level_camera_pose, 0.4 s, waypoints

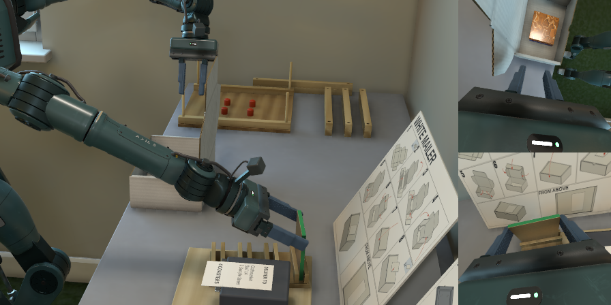R 138 676 1214, 89 46 1, 1 0 -100, 94. L -78 593 1738, -5 91 -41, -99 0 10, 36. Base. Camera 1575, 1 40 92, 100 -2 0
R535669553589546501501500400094 L481648685495591459401500510036 B500500500

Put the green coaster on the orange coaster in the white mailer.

R534667554589546500500501400091 L481648684495591459400499510036
